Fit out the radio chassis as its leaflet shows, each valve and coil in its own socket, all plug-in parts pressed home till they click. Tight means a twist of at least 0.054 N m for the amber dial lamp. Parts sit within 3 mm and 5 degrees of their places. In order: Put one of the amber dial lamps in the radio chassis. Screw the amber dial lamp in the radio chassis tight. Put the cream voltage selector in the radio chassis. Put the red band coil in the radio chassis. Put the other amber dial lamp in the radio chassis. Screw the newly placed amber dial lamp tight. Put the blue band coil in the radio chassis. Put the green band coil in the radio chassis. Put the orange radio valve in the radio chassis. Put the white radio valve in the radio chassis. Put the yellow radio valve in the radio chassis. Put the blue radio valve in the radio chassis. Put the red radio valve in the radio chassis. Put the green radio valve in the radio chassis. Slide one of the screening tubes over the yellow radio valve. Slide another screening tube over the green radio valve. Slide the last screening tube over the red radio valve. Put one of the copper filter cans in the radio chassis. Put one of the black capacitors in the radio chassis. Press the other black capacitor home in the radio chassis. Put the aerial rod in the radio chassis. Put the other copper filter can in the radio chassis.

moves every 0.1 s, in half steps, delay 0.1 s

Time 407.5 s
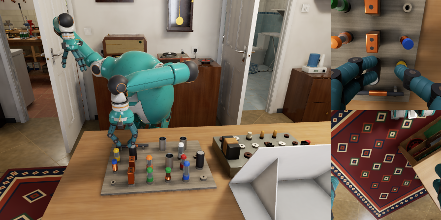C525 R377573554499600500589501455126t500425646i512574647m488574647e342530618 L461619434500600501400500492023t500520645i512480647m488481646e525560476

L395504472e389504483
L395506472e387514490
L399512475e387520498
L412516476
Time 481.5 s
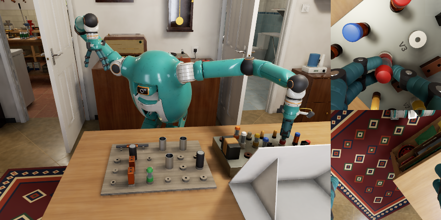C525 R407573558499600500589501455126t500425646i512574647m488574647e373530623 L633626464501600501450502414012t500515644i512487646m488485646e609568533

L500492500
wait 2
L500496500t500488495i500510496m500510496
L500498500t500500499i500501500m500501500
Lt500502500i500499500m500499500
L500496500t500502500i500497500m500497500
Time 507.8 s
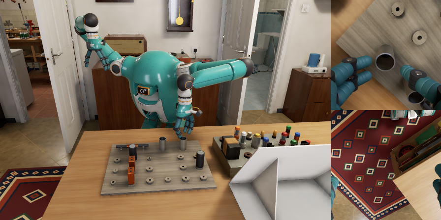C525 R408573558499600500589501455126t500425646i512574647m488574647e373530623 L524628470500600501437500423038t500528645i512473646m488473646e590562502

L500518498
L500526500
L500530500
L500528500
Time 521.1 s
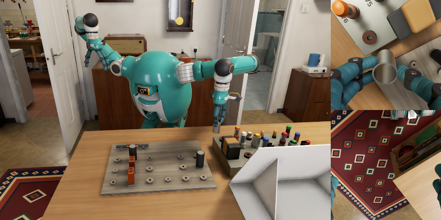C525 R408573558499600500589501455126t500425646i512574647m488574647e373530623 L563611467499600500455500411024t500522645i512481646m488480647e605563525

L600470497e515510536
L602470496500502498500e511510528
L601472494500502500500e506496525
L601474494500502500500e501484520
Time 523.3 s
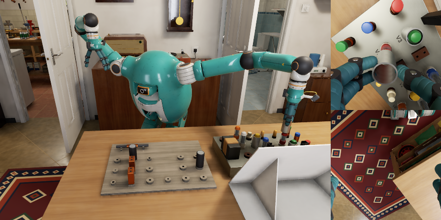C525 R408573558499600500589501455126t500425646i512574647m488574647e373530623 L633609464501600501450501413024t500521645i512481646m488480647e607560532

L500522500
L500534500
L500544502
L500548502
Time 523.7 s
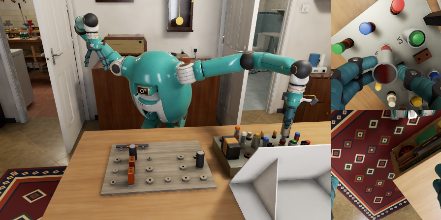C525 R408573558499600500589501455126t500425646i512574647m488574647e373530623 L633613464501600501450501413024t500521645i512481646m488480647e607561533

L500542500
L500534500
L500526500
L500520500
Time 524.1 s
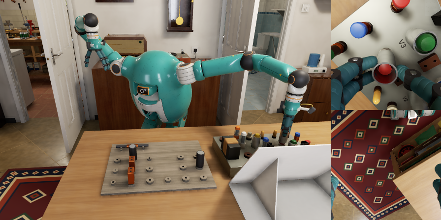C525 R408573558499600500589501455126t500425646i512574647m488574647e373530623 L633622464501600501450501413024t500521645i512481646m488480647e607561533

L500514500
L500512500
L500508500
hold
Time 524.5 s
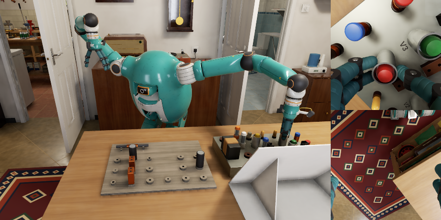C525 R408573558499600500589501455126t500425646i512574647m488574647e373530623 L633626464501600501450501413024t500521645i512481646m488480647e607562533

hold
L500500500t500494498i500505498m500506498
Lt500499500i500501500m500500501
L500498500t500501500i500498500m500499500
L500496500t500502500i500497500m500497500
L500490500t500504500i500496500m500496500e503506503
L500478500m500497500
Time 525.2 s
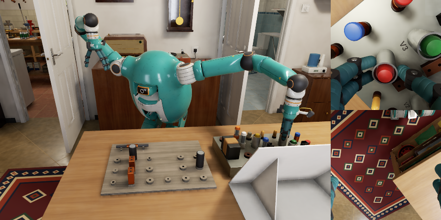C525 R407573558499600500589501455126t500425646i512574647m488574647e373530623 L633626464501600501450501413028t500523645i512479646m488478647e607562533

L496458499500502500500t500502500i500497500m500497500
L487444497500506500500t500501500
L455446490500512500500i500498500
L420456484500516500500
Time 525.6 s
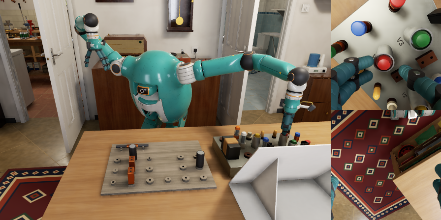C525 R408573558499600500589501455126t500425646i512574647m488574647e373530623 L632617464501600500448501414034t500526645i512475646m488474647e607561533

L401474480500516500500
L394490478500516502500e497504488
L392500478500518502500
L394504478500518502500
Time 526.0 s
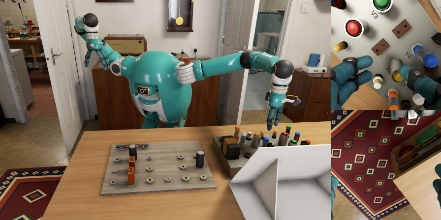C525 R407573558499600500589501455126t500425646i512574647m488574647e373530623 L612611459501600500438501421035t500526645i512474646m488474647e607560533

L394506478500516502500t500501500
L394508478500516502500
L394508478500518502500
L392506478500518500500
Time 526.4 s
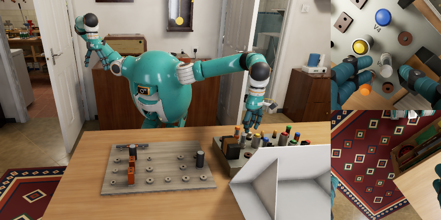C525 R408573558499600500589501455126t500425646i512574647m488574647e373530623 L588612454501600500428501430036t500527645i512474646m488474647e604560526

L394506480500516500500
L394506480500516502500
L394506478500518502500
L394506478500518502500
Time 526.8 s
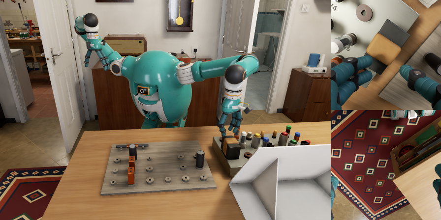C525 R408573558499600500589501455126t500425646i512574647m488574647e373530623 L565614449501600500420501440036t500527645i512474646m488474647e599560514

L394508478500518500500
L394508478500516500500
L394506478500516502500e443504440
L394506478499518502500e437500443
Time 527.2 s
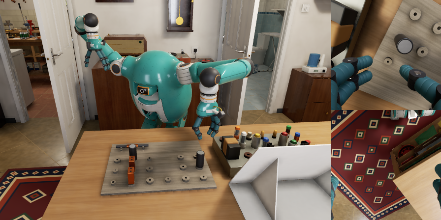C525 R408573558499600500589501455126t500425646i512574647m488574647e373530623 L541615444501600501413501451036t500527645i512474646m488474647e589563500

L394504478498518500500e431502444
L394506478500516500500
L394508478500516500500
L394508480498518500500
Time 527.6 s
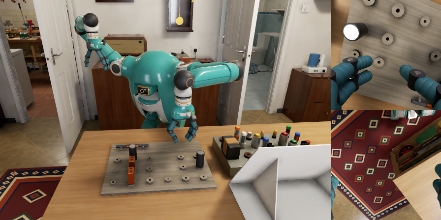C525 R408573558499600500589501455126t500425646i512574647m488574647e373530623 L518616439501600501407501463036t500527645i512474646m488474647e573563487

L394506480499518502500
L394506478500516502500
L394510478498516500500
L396516479498518500500e400508478
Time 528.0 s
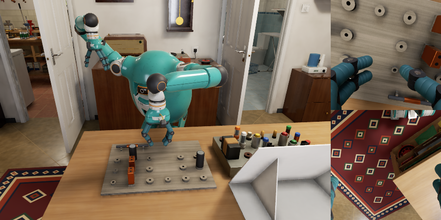C525 R408573558499600500589501455126t500425646i512574647m488574647e373530623 L494618434500600501403500476036t500527645i512474646m488474647e553566478

L411520482498516500500e413508488
L431522486498512500500e433512495
L457526492498508500500
L478524495500506502500
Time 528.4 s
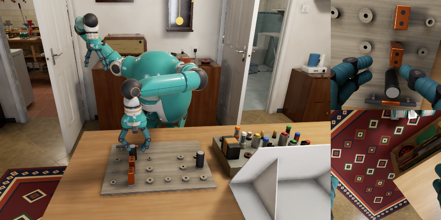C525 R407573558499600500589501455126t500425646i512574647m488574647e373530623 L476622431501600500401501486036t500527645i512474646m488474647e533568475

L493516497
L498504499
L500500500
hold
L500502500t500496500i500503500m500504500
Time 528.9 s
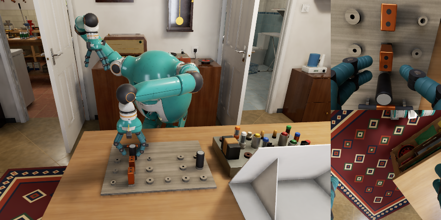C525 R408573558499600500589501455126t500425646i512574647m488574647e373530623 L471626430500600501400500490036t500527645i512474646m488474647e530570474

L500510500t500497499m500504499
L500518502t500497500m500503500
L500526502t500496499i500503499m500504499
L500530500t500492498i500506498m500506498
